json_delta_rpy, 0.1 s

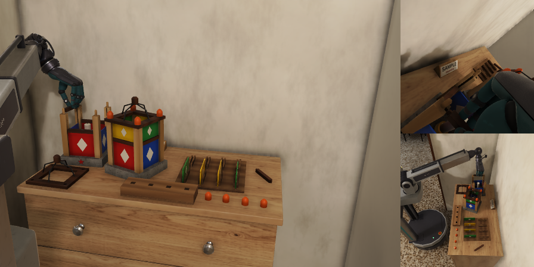R 772 -32 1143, -8 -2 -100, 5 -100 1, 7, tips 15 35 122, 21 59 122, 4 56 123, -13 53 119, -28 55 107. Base. Camera -541 -407 1492, 94 -6 -33, -5 -100 3

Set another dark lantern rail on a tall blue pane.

{"arm": {"position": {"x": 1.9, "y": 0.1, "z": -0.2}, "rotation": {"roll": 0.4, "pitch": -0.1, "yaw": 0.5}, "grip": 0.00}}
